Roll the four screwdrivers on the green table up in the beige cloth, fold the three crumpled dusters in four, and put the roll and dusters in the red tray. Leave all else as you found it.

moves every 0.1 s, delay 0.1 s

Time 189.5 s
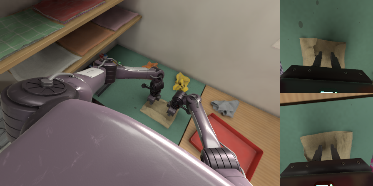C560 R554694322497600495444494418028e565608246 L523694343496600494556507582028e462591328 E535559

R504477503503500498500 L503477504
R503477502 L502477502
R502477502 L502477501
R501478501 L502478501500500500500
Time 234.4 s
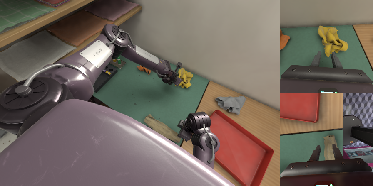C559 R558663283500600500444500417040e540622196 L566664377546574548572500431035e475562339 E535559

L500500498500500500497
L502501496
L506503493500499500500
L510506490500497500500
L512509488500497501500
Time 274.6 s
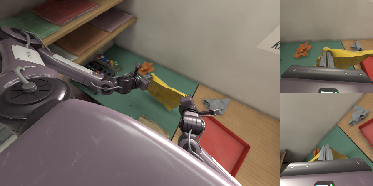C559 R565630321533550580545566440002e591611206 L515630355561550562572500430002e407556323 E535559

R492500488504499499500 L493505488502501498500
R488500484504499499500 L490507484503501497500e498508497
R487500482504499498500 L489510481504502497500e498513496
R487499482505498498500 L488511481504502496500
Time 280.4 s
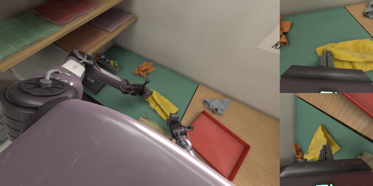C559 R555693316509576565501565424002e569620197 L523695367558573535552500414002e438583331 E535559

R494519493500502504500 L499514497500504501500e512507499
R496515495500500503500 L499512498500503500500
R498509496 L500508498500502500500
R500504498
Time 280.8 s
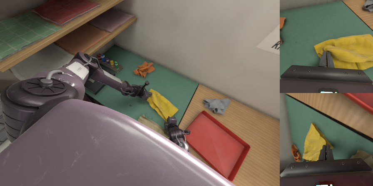C559 R552701313505576564495564424002e566621197 L522701366560574531547499412002e442585331 E535559

hold
hold
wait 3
L500499500
hold
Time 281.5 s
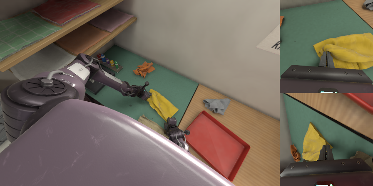C559 R552702313505577564495564424002e566621198 L522702366560574531546500411002e442586331 E535559

L500499499
hold
hold
L500499499500500500530
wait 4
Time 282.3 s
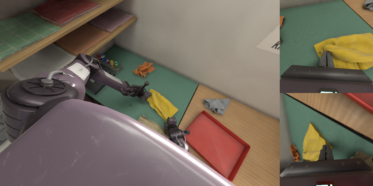C559 R552702313505576564495564424002e566621198 L522702366560574531546499411002e442586331 E535559

hold
hold
hold
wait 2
L497497497
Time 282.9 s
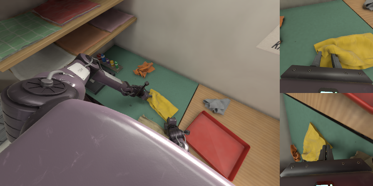C559 R552702313505577564495564424002e566621198 L522702366560574531546499411032e442586331 E535559

R500500498 L493494495
R499501498 L490491494
R499501498 L489488493500499501500
R500501498 L490486493498498504500
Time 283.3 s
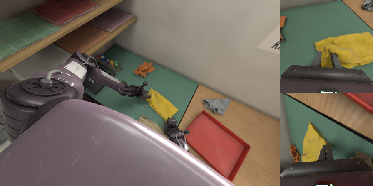C559 R552703313505577564495564424002e566621198 L519699365559574531547500412032e439584331 E535559

R500500498 L491485493497497506500
L493484494496496507500
R500500498 L494483495496496507500
L495483496496497507500
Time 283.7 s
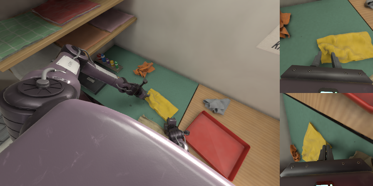C559 R552703313505576564495564424002e566621198 L515694362552580530551500414032e434577333 E535559

R500499498 L496484496496497506500
R500499498 L498487497497497504500
L500491498499498503500
L500496499500499502500
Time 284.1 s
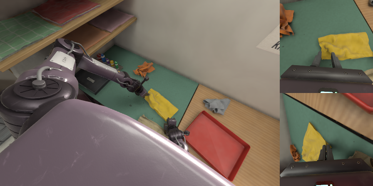C559 R552703312505576564495564424002e566621197 L513687361543586528555499416032e431572334 E535559

hold
hold
hold
L501502499498501503496
L502506501496501506500
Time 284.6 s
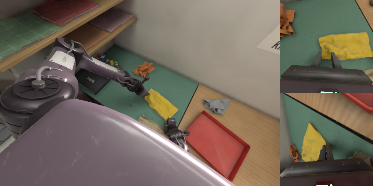C559 R552703312505577564495564424002e566621197 L513686361542586528555500417032e431571334 E535559

L504510502495501509500
L505512502494502511500
L505513503493502512500
L503513503493501512500
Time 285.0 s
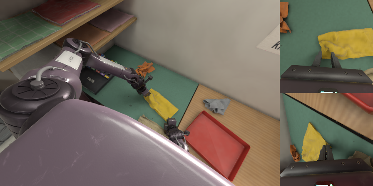C559 R552703312505577564495564424002e566621197 L515691362531593520553500415028e440573336 E535559

L503513502493501512500
L503512502493502511500
L503508501495501509500
L502504500497501506500
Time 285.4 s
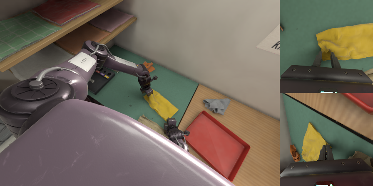C559 R552703312505577564495564424002e566621197 L516697364515599508551499414028e455577337 E535559

hold
L499500499
hold
hold
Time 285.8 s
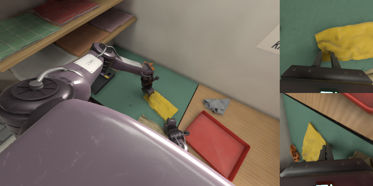C559 R551703312505576564495564424002e566621197 L516699364510599505551500414028e460578336 E535559

L500499499500496500503
L501498499499491500500
L501498499499487500500
L500498498499485500500
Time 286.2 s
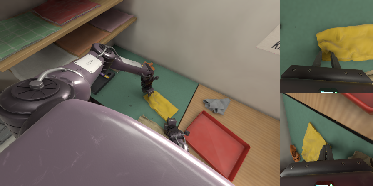C559 R552703312505577564495564424002e566621197 L516699365509599505556499417028e460578336 E535559

L499499498499484500500
L500499499499484500500
L500498499499484500500
L500499498498483500500
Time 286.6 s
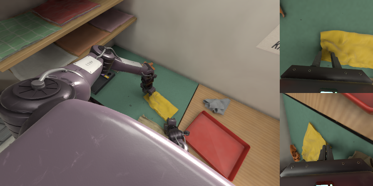C559 R552703312505576564495564424002e566621197 L517698365508600505575498433031e460580335 E535559

L500499499498483500500
L500498499499484500500
L499498498499484500500
L499499498499483500500
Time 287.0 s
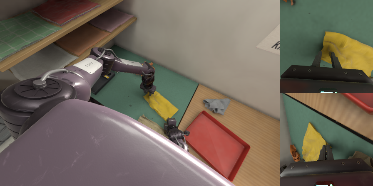C559 R551703312505577564495564424002e566621197 L517698365507600505589496455031e460582335 E535559

L500499499499483500500e504502499
L500499499499484499500
L500499499499484499500
L500499499498484500500
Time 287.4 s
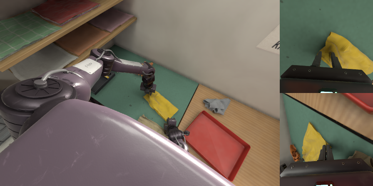C559 R551703312505577564495564424002e566621197 L517698364506600505598495479031e459583334 E535559

L500499499498484500500
L500499498499484500500
L500499498499484500500
L500499499499483500500
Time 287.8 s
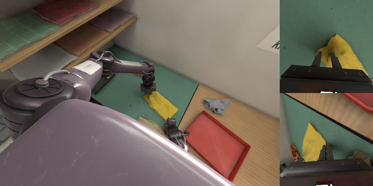C559 R551703312505577564495564424002e566621197 L516698364505600503600494505031e459584333 E535559

L499499498499483500500
L500500498499484500500
L500501499499484500500
L500503498499484501500
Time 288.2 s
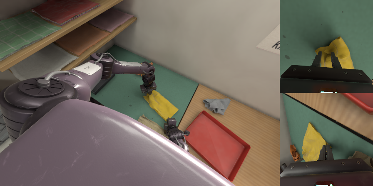C559 R552703312505576564495564424002e566621197 L516698364505600503595495531031e459586332 E535559

L499506498499484501500
L500508498499485500500
L500511499499491500500
L501513499500497500500
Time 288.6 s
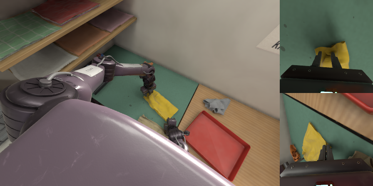C559 R551703312505577564495564424002e566621197 L516700364503600502586496551031e461589330 E535559

L500510499
L500506499
hold
hold
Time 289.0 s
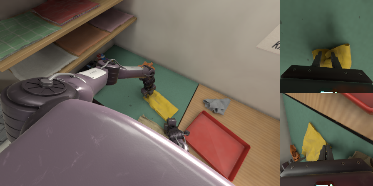C559 R551703312505576564495564424002e566621197 L516706364503600502583496555031e465591328 E535559

L499499499
hold
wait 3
L499499498
hold
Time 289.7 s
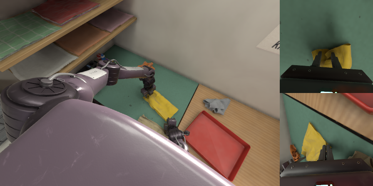C559 R551703312505576564495564424002e566621197 L516706365503600502583496555031e465591328 E535559

hold
hold
L500499498500500500497
hold
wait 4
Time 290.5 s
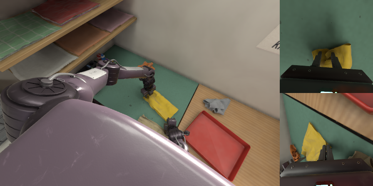C559 R551703312505576564495564424002e566621197 L516706364503600502583496555031e465591328 E535559

L499499499500500500497
hold
L499499499500500500497
hold
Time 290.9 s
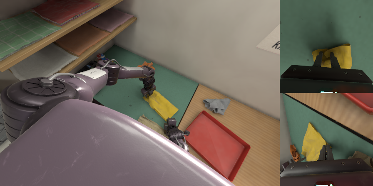C559 R551703312505576564495564424002e566621197 L516706364504600502583496555025e465591328 E535559

L500499498500500500497
hold
L500499498500500500497
hold
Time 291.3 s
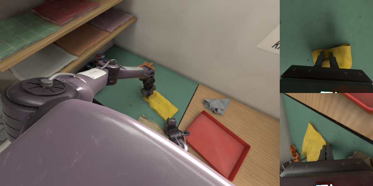C559 R551703312505576564495564424002e566621197 L516706364504600502583496555019e465591328 E535559

L500499499500500500497
hold
L500499499500500500497
hold
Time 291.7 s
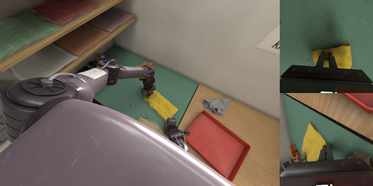C559 R552703312505576564495564424002e566621197 L516706364504600502583496555014e465591328 E535559

L499499499501500500497
hold
L499500499
hold
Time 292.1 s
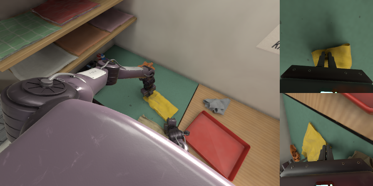C559 R552703312505576564495564424002e566621197 L516706364504600502583496555010e465591329 E535559

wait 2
L499497499500500500497
L499494499501501499505
L500491499501501498500
L500488500501501497497
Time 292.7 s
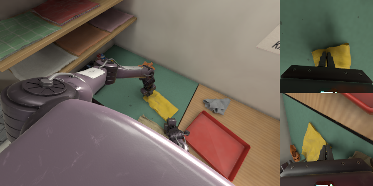C559 R551703312505576564495564424002e566621197 L516704364504600503584495554004e463591329 E535559

L500486500502502497500
L500487500502502498500
L500491499501501498500
L500494499
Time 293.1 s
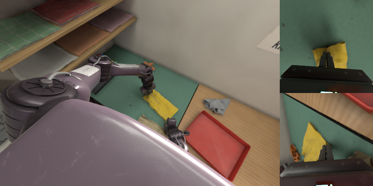C559 R552703312505576564495564424002e566621197 L517699365508600505585490552002e457589331 E535559

hold
hold
L500499499500500500505
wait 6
L499498498502502498500
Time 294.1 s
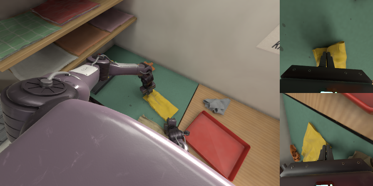C559 R552703312505576564495564424002e566621197 L516699365509599505585490552002e455588331 E535559

L498496498503504496500
L496496497503506494500
L495496496503507492500
L496497496504507491500
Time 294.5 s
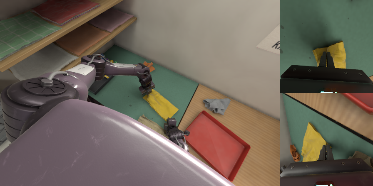C559 R551703312505576564495564424002e566621197 L516698365515599508587483547002e449587331 E535559

L496497496504508491500
L496498496504508492500
L497498497504507492500
L497500496503507491500
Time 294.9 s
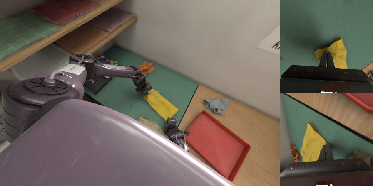C559 R552703312505577564495564424002e566621197 L514697364529595511588469535002e439586330 E535559

L496500496502507491500
L495501495502507491500
L496502495503507490500
L496504495503507491500
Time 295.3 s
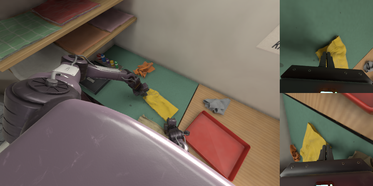C559 R552703312505577564495564424002e566621197 L512697362542590511587456524002e432585328 E535559

L497505497502507491500
L498507497502506492500
L499509498501504494500
L500507498501503496500
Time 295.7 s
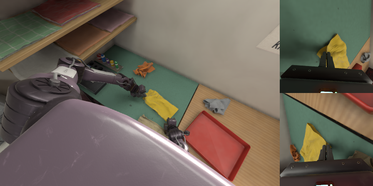C559 R552703312505576564495564424002e566621197 L511699361554584509582445515002e429587326 E535559

L500504498
hold
L500500499
hold
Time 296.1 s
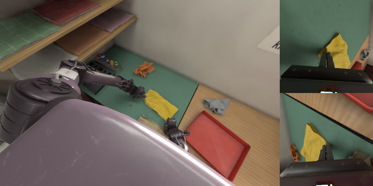C559 R552703312505577564495564424002e566621197 L511702361558581508580441511002e430588325 E535559

hold
hold
hold
R500499499500500500515 L500499499500500500515
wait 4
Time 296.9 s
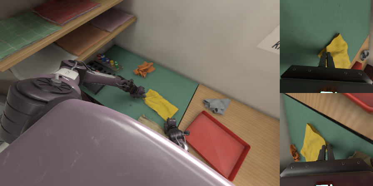C559 R552703312505577564495564424013e566621197 L511703361558581508580441511010e430588325 E535559

hold
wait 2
R500499493 L496498498
R500498488e498499491 L490497497
R499494485 L486494497501501501500
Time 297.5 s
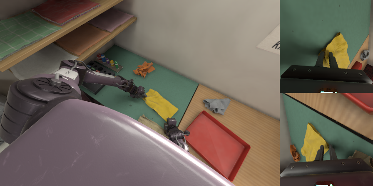C559 R552703311505577564495564424017e566620196 L510702361558581508580441511017e430588325 E535559

R500490485499500500500 L486489497501501503500
R501485489498500500500 L491484497502501506500
R501482494498500501500 L496482498502501507500e495484507
R500485498 L499485499501501506500
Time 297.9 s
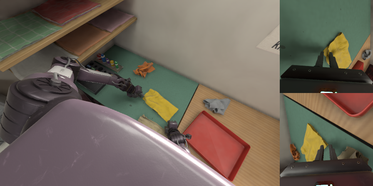C559 R552699306505578563495563423017e568619191 L505698360554583509583445509017e425584325 E535559

R501491499499500500500 L500490500501501503500
L500495498
R500498499
hold
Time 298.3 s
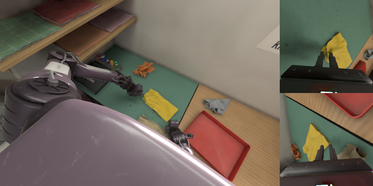C559 R552695306504579561495562421017e568619189 L504694360550586509586449507017e423580327 E535559

hold
hold
hold
L501500499
hold
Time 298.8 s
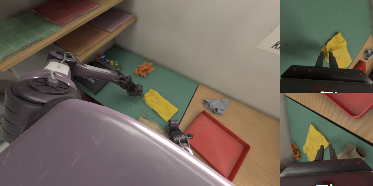C559 R552694306504579562495562421017e569619189 L504694360550586509586449507017e423580327 E535559

L501499499
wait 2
R505494494499502500500 L506494496501502504517
R512487487498503500500 L513488493501503507500
R518482480497504501500 L520483491502505510500
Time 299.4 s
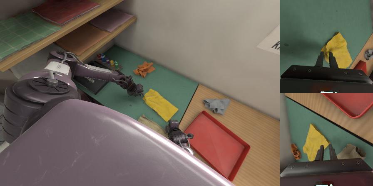C559 R553693305505579561494561421017e569618188 L506693360548587509587451506017e425579327 E535559

R522479476496505501500 L524481488502507513500
R523478475496506501500 L526481487502508514500
R523479476496506501500 L525483487502508514500
R521482477495506500500 L525486486503508514500
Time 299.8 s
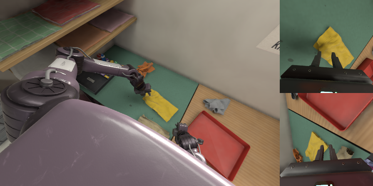C559 R561685295508582556487557419017e573614179 L515686356533594507595468496034e433578332 E535559

R520484478495505500500 L524490486503508514500
R519486480496505501500 L524494484502510511500
R518488481497505501500e497495487 L523497483501512508500
R516490482498505501500e495495488 L523498482500514506500
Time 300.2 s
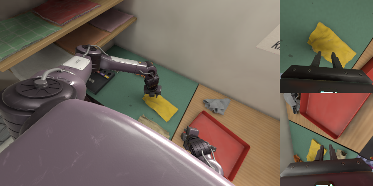C559 R571677286512586549479551416017e575610171 L526681350515599508597487482034e450579336 E535559

R516491482498505500500e496495489 L523499482499515505500
R516491483498505500500e497495491 L522501482499515504500
R515491485498504501500 L523502482499515503500
R514492485497504501500 L523503482499516503500
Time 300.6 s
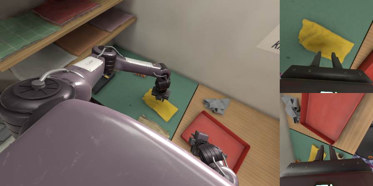C559 R578673279515588545473548416017e574607165 L537681342508600504592495460034e464580336 E535559

R513494486497505501500 L522504482499516503500
R512495487498505501500 L522506481499516503500
R510497488498504500500 L521507482499515503500
R507498492499503500500 L515506486499511503500
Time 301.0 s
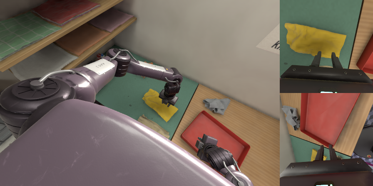C559 R585670273516590541466544417017e571605162 L547684334503600501579498439034e478581332 E535559

R504499495499502500500 L508504491500507502500
R501499498 L503501495
L500500499
hold
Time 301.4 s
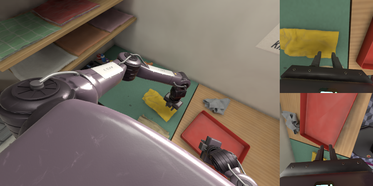C559 R587670270517591539463542417017e570605162 L552686330500600500571500430034e486581328 E535559

hold
hold
hold
R498500499 L497499500
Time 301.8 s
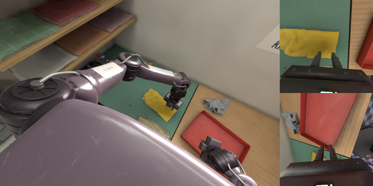C559 R587670270517591539463542417017e570605161 L553686330500600500571500430034e487582328 E535559

R497500500 L496500500
R497499500
hold
hold
